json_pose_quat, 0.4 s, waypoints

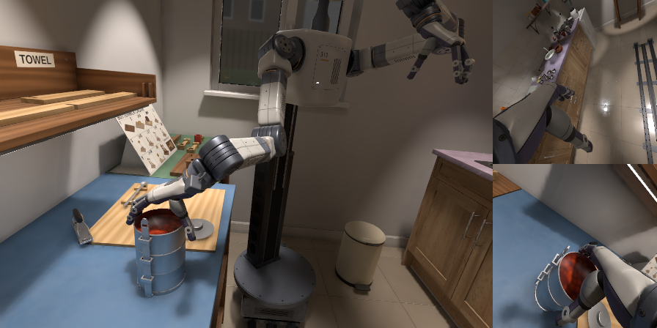R 339 -724 141, -5 -9 -99, -70 -71 10, 96, tips 15 -24 117, 21 120 115, 4 117 119, -13 117 115, -28 114 96. L 519 -46 517, 0 0 -100, -100 0 0, 96, tips 15 12 123, 21 -106 124, 4 -106 125, -13 -107 122, -28 -104 102. Base. Camera 852 -880 495, -76 55 -34, 56 82 8
{"right": {"position": [0.339, -0.724, 0.141], "rotation": [0.051, 0.924, -0.378, -0.004], "gripper": 0.096, "thumb": [0.015, -0.024, 0.117], "index": [0.021, 0.120, 0.115], "middle": [0.004, 0.117, 0.119], "ring": [-0.013, 0.117, 0.115], "little": [-0.028, 0.114, 0.096]}, "left": {"position": [0.519, -0.046, 0.517], "rotation": [0.000, 0.707, -0.707, 0.000], "gripper": 0.096, "thumb": [0.015, 0.012, 0.123], "index": [0.021, -0.106, 0.124], "middle": [0.004, -0.106, 0.125], "ring": [-0.013, -0.107, 0.122], "little": [-0.028, -0.104, 0.102]}, "base": [0.000, 0.000, 0.000]}

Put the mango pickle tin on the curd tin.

{"right": {"position": [0.339, -0.724, 0.155], "thumb": [0.015, -0.023, 0.117], "index": [0.021, 0.116, 0.118], "ring": [-0.013, 0.117, 0.116], "little": [-0.028, 0.113, 0.095]}, "left": {"position": [0.519, -0.047, 0.517]}}
